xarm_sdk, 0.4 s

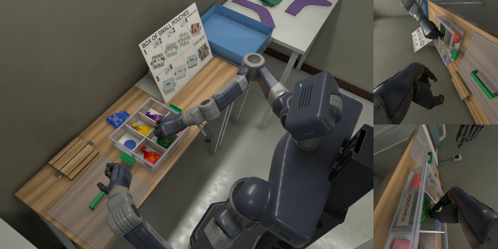R 513 51 67, 60 2 -80, 27 94 22, 0, tips 14 38 126, 16 54 126, 6 44 69, -10 41 62, -21 40 56. L 495 359 192, 81 8 -58, -10 100 0, 24, tips 15 -20 124, 15 -74 126, 6 -43 74, -10 -40 66, -21 -39 60. Base. Camera 97 636 1086, 28 -54 -79, -83 -55 9
right.set_servo_cartesian([513.5, 50.7, 66.9, 164.8, 34.1, 155.6])
right.set_gripper_position(0)
right.move_thumb(13.6, 38.3, 126.2)
right.move_index(16.1, 54.2, 126.3)
right.move_middle(6.4, 43.8, 69.2)
right.move_ring(-9.8, 41.0, 61.8)
right.move_little(-21.0, 40.0, 55.7)
left.set_servo_cartesian([494.9, 358.9, 192.0, -179.7, 54.8, -174.2])
left.set_gripper_position(213)
left.move_thumb(14.8, -19.6, 124.4)
left.move_index(14.9, -73.9, 125.7)
left.move_middle(6.5, -43.5, 74.3)
left.move_ring(-9.7, -40.2, 65.8)
left.move_little(-21.4, -39.3, 59.5)
base.move(0.0, 0.0, 0.0)

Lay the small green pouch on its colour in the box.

right.set_servo_cartesian([513.2, 49.9, 42.0, 164.8, 34.2, 155.7])
right.move_thumb(15.3, 46.4, 123.9)
right.move_index(17.2, 46.9, 124.0)
right.move_middle(6.4, 43.8, 69.4)
right.move_ring(-9.9, 40.6, 62.4)
right.move_little(-20.6, 40.1, 55.6)
left.set_servo_cartesian([495.0, 359.0, 191.9, -179.8, 54.8, -174.3])
left.set_gripper_position(212)
left.move_thumb(14.9, -19.4, 124.4)
left.move_index(14.8, -74.0, 125.7)
left.move_middle(6.4, -43.4, 74.3)
left.move_ring(-9.7, -40.1, 65.6)
left.move_little(-21.4, -39.3, 59.0)
